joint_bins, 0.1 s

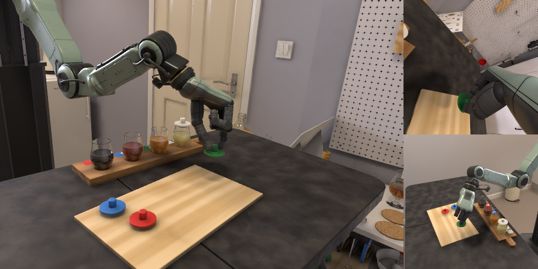R joints -1 38 79 22 -77 -60, 815 83 1038, 34 -17 -92, 55 83 5, 3, tips 20 40 148, 22 70 150, 8 53 78, -13 50 70. Torso joints 713. Camera 1181 -499 1293, -54 77 -32, 80 59 7

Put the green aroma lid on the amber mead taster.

128 119 148 128 118 132 1 128 128 128 128 128 128 128 128 128 128 128 128 128
